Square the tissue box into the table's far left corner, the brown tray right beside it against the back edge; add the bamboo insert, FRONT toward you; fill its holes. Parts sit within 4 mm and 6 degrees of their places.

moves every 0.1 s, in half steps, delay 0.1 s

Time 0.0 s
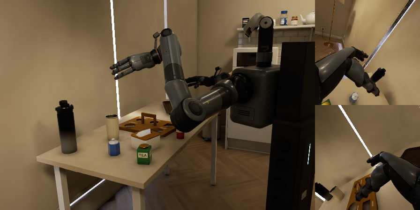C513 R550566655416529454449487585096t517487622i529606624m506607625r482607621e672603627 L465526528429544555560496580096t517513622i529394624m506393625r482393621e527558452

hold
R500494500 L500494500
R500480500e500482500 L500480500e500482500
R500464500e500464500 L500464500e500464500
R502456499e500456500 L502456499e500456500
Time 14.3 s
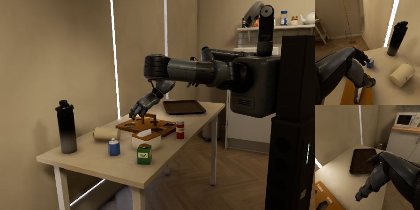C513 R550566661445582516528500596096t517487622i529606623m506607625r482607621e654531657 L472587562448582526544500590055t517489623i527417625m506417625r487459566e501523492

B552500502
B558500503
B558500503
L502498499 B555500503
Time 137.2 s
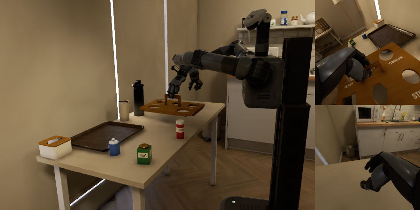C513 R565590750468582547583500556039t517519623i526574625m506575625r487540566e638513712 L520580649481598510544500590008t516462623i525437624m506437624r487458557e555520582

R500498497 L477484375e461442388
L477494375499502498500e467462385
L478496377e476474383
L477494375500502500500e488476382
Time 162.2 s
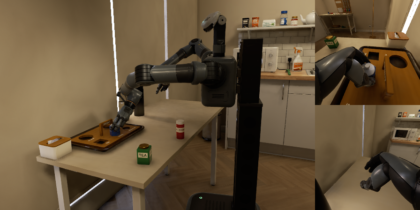C513 R499587721456578544542475587039t517519623i526574625m506575625r487540566e568508720 L437614592446584498495500600045t517487624i526425625m506425624r486457556e487536546

L500516500
L501510502
hold
hold
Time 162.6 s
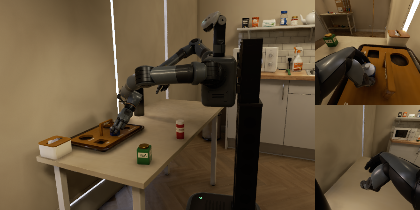C513 R499587721456578544542475587039t517519623i526574625m506575625r487540566e568508720 L437617592446584497495500600045t517487624i526425625m506425624r486457556e487538547

hold
Lt497512499i501493500m500495500
hold
Lt497512499i501493500m500495500
Lt499508499i501494500m500494500
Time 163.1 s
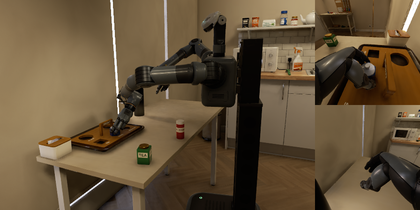C513 R499587721456578544542475587039t517519623i526574625m506575625r487540566e568508720 L437617592446584498495500600059t515496623i527420625m506421624r486457556e487538547

L499500498t500502500i500497500
Lt500498501i500499500
hold
Lt500497500
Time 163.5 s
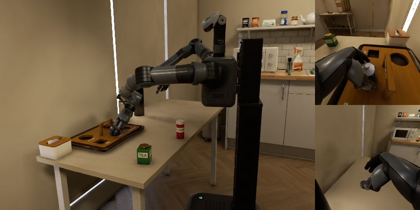C513 R499587721456578544542475587039t517519623i526574625m506575625r487540566e568508720 L437617592446584498495500600066t514499623i527416625m506416624r486457556e487538547

Lt500498500
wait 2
R493486495500498500500t500497500i500503500m500503500 L503484500t502498500i500496499m500496500r500502508
R487470490498496501500t500491500i501509500m500508500 L503466500
R479450483496492501500t500486500i501514500m500513500 L505444496498500501500i500497500
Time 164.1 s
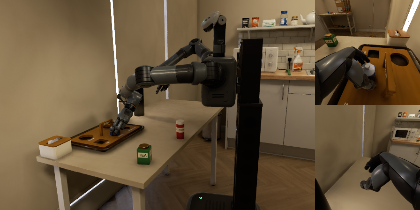C513 R498586721456578544542475587040t517519623i526575625m506575625r487540566e568508720 L437616592446584498495500600064t515496623i527415625m506415624r487458558e487538546

R468432477494488499500t500483500i502516500m500516500 L509428485r500501504
R454414468493484501500t500483500i502516500m500517500e512472490 L515420465500498500500
R441402458493480501500t500484499i502516499m500517500 L518424439500496500500
R426404446491474502500t500487498i501512498m500513499 L521444411498494501500r500500501
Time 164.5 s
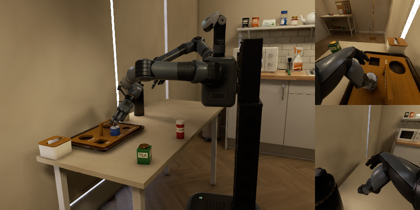C513 R491572716452580537535478591078t517500624i528594625m506594625r487540566e572504719 L439601588445584497495500600066t516495623i527412625m506412624r487460566e488529540

R417416441488472502500 L525462388500492503500
R407432438487468500500 L527476376500492503500
R401448433486466501500i500501500m500501500 L527482374498492501500
R395468430487464503500 L527484374498492501500
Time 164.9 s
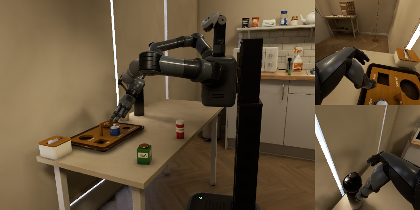C513 R474554703446582520515486598096t517487622i529606623m506606624r487540566e567498716 L445592566444583495490500599066t516495623i527412625m506412624r487460567e495521519

R394490431487464503500e443492471 L526484379498492501500
R400528436487466503500 L523486394498492501500
R415564445488470502500 L518488414498494501500
R444600465491480502500 L514492440500496500500
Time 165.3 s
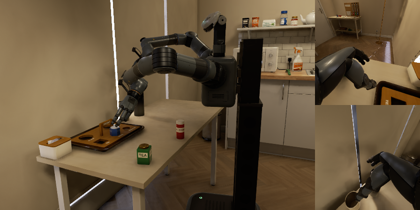C513 R451552687444583498489496599096t517487622i529606623m506607624r487540566e555497709 L451588540443582491485500599066t516495623i527412625m506412624r487460567e511517500

R470620485 L508494463500496500500
R489616496498496501500 L503498482
R497598500 L501500494
R500568500e481518495
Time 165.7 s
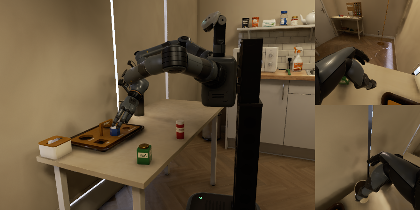C513 R443574681444582489480500598096t517487622i529606623m506607624r487540566e545505707 L453587530443582490482500598066t516495623i527412625m506412624r487460567e518516493

R501544502
R503522500
hold
hold
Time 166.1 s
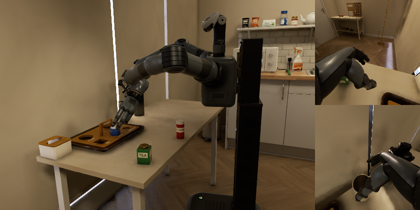C513 R443585681444582488480500598096t517487622i529606623m506607624r487540566e541508706 L453587530443582490482500598066t516495623i527412625m506412624r487460567e518516493

hold
R494510499t500505501i499495501m500494500
R489522499t500511502i499489501m500488500
R485536497t500514502i499489501m500487501
R482546497t500512501i499488500m500487500
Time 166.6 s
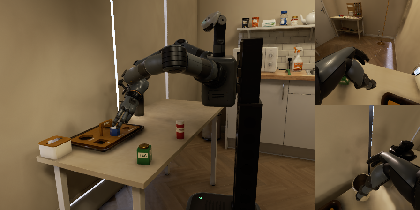C513 R442587681444582488480500598093t517491623i528600625m506601624r487540566e540509706 L453587530443582490482500598066t516495623i527412625m506412624r487460567e518516493

R482548497t500507500i499488500m500488500
R482546497i499490500m500494500
R486542498500500500500t498505499i500495500m500495500
R487532500t499501501i500499500m500498500 L498500501
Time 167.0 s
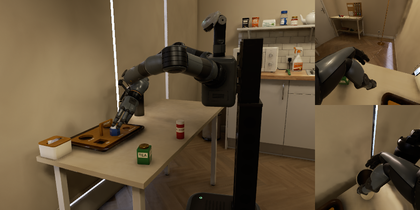C513 R438597679444582488479500598067t518502624i527585625m506586625r487540566e534515703 L453587530443582490482500598066t516495623i527412625m506412624r487460567e518516493

R493516501t500504501i500498500m500496499r500500499
Rt500509500i500495499m500493499r500500497
Rt500510500i500494500
Rt501510500r500500497
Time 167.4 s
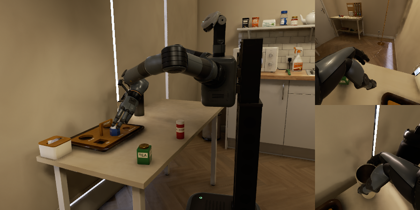C513 R436601679444582488479500598065t517503624i527583625m506585624r487540565e532518702 L453587530443582490482500598066t516495623i527412625m506412624r487460567e518516493

Rt501512500i499493500m500492499r500501498
Rt501513500r500501498
Rt501514500i499492499m500491499r500501498
Rt501516500
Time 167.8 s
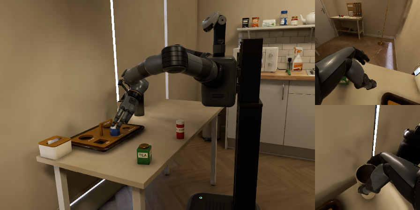C513 R436601679444582488479500598063t517503624i527582625m506584624r487541561e532518702 L453587530443582490482500598066t516495623i527412625m506412624r487460567e518516493

hold
Rt501518500i499492500m500490499r500500499
Rt502519500i499491500
Rt502520499i499490499m500489498r500500499
Rt502521500r500500499
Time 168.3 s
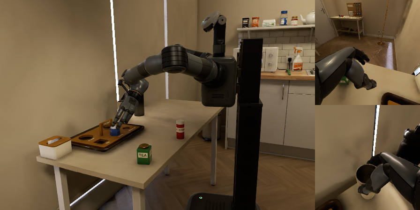C513 R436601679444582488479500598063t517503624i527582625m506584625r487542560e532518702 L453587530443582490482500598066t516495623i527412625m506412624r487460567e518516493

Rt502522499i499489499m500488498r500501499
Rt501524499r500501499
hold
Rt502525499i499488499m500487498r500500498
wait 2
R500484500
R498468494
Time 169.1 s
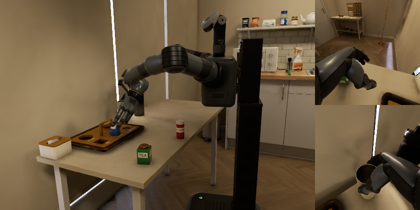C513 R436601679444582488479500598062t517504624i527581625m506583625r486542557e532518702 L453587530443582490482500598066t516495623i527412625m506412624r487460567e518516493

R493452478
R485446456t502524499i499489499m500487497
R474452423
R466464397e454494437
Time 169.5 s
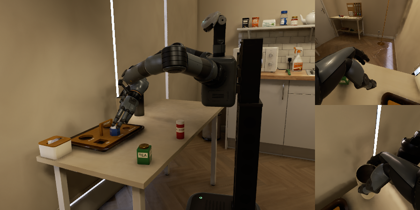C513 R434592675444582488479500598062t517504624i527582625m506583625r486542557e532514700 L453587530443582490482500598066t516495623i527412625m506412624r487460567e518516493

R461470380e449498420
R459470379e453502415
R462470382
R464474388
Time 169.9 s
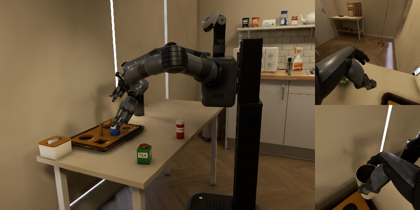C513 R428586654444582488479500598062t517504624i527581625m506583625r486542557e522514684 L453587530443582490482500598066t516495623i527412625m506412624r487460567e518516493

R470498408498498501500
R478520433
R488532466
R496528488
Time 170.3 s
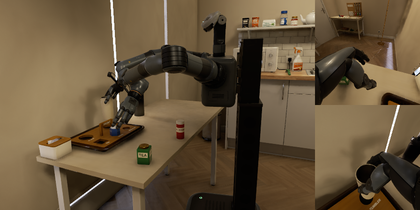C513 R420585630444582488479500598062t517504624i527581625m506583625r486542557e515518667 L453587530443582490482500598066t516495623i527412625m506412624r487460567e518516493

R500516500
R501506502
hold
hold
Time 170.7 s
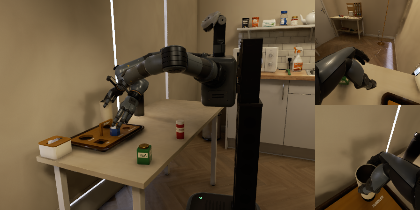C513 R420589629444582487479501598062t517504624i527581625m506583625r486542557e515521665 L453587530443582490482500598066t516495623i527412625m506412624r487460567e518516493

hold
R504510499502500503500
R509520498504500505500
R509526498505500503500
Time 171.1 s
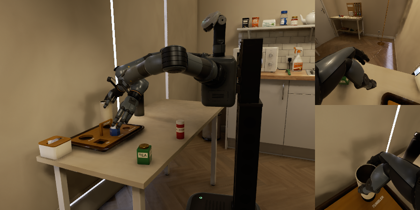C513 R420591628443581488479499598062t517504624i527581625m506583625r486542557e514521665 L453587530443582490482500598066t516495623i527412625m506412624r487460567e518516493

R507524499505500503500
R506514498
R503504498
hold
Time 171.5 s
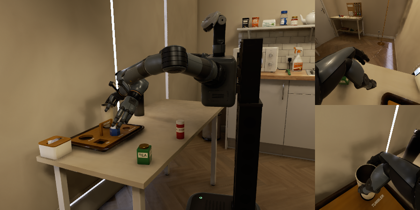C513 R421595628441580490479496598062t517504624i527581625m506583625r486542557e514523664 L453587530443582490482500598066t516495623i527412625m506412624r487460567e518516493

hold
R500506500498502501500
R500516500
R500520500500500503500
R501520502
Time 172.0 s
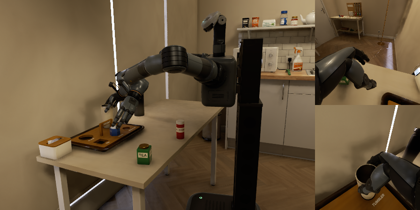C513 R421597628440580490480497598062t517504624i527581625m506583625r486542557e514524663 L453587530443582490482500598066t516495623i527412625m506412624r487460567e518516493

R501518502
R500514500
R500508500
hold
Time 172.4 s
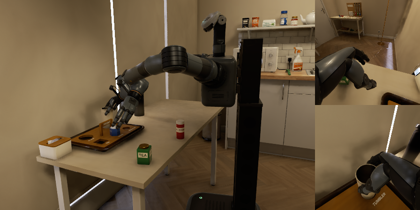C513 R421601628440579490479497598062t517504624i527581625m506583625r486542557e513527663 L453587530443582490482500598066t516495623i527412625m506412624r487460567e518516493

hold
Rt498495501i501510500m500510501
R500502500t498499502i501511500m500511501
Ri501511499m500511500
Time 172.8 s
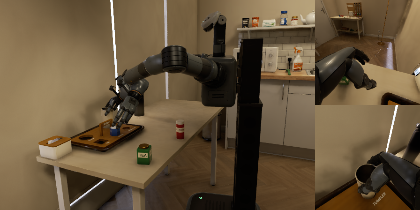C513 R421601628440579490479497598068t517502625i527586625m506587625r486542557e513527663 L453587530443582490482500598066t516495623i527412625m506412624r487460567e518516493

Rt498491498m500507499r500501500
Rt498483495i500499500m500500499
Rt498483495i500496501m500497500
Rt499493498
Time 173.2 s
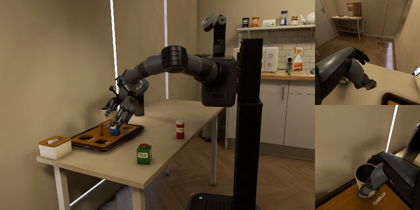C513 R421601628440579490479497598087t514490622i528592625m506595625r486543557e513527662 L453587530443582490482500598066t516495623i527412625m506412624r487460567e518516493

Rt501504501i500498500
Rt501508503
Rt501508503
Rt500504501
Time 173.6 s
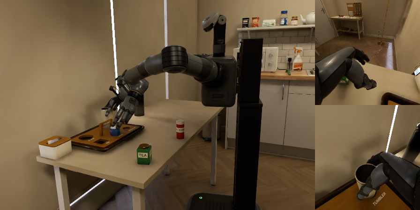C513 R421601628440579490479497598084t514491623i527589625m506592625r486543557e513527662 L453587530443582490482500598066t516495623i527412625m506412624r487460567e518516493

Rt500497499
R501498502t502500500i501509500m500508499r500498508
R506486501t503495499i501513500m500513500
R512468503t502496499i501512499m500513500
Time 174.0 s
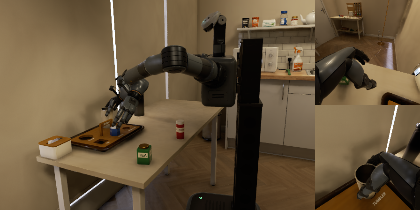C513 R421601628440579490479497598088t515492623i528595625m506597625r487542561e513527663 L453587530443582490482500598066t516495623i527412625m506412624r487460567e518516493

R522446505500502500500t501496499i501507499r500499504
R532428511i500504499
R538414518500504503500
R539406530499506506500
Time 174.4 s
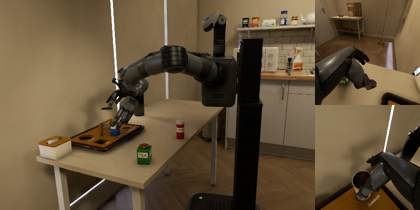C513 R426588630439579491481496598096t517487622i529605624m506607625r487540566e515519667 L453587530443582490482500598066t516495623i527412625m506412624r487460567e518516493

R543400545501508507500
R546398561501512507500
R550404572500516510500
R557412580499516511500
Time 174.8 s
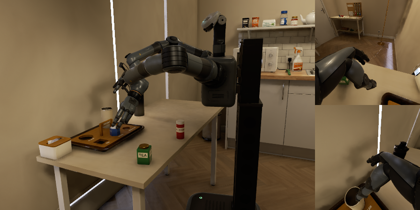C513 R436567641434575495488495599096t517487622i529606624m506607625r487540567e523504679 L453587530443582490482500598066t516495623i527412625m506412624r487460567e518516493

R562426591498518514500
R566440598500520516500
R568456604501522514500
R571470607501524514500
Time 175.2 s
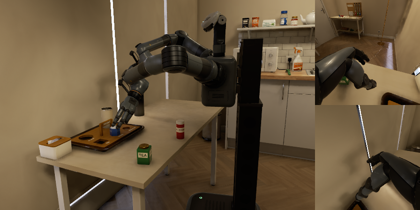C513 R449551661426567504502496600096t517487622i529606624m506607625r487540567e538495694 L453587530443582490482500598066t516495623i527412625m506412624r487460567e518516493

R573484611500524516500e580494562
R574494612501522517500e585502558
R573510611501522517500
R569528606500524516500
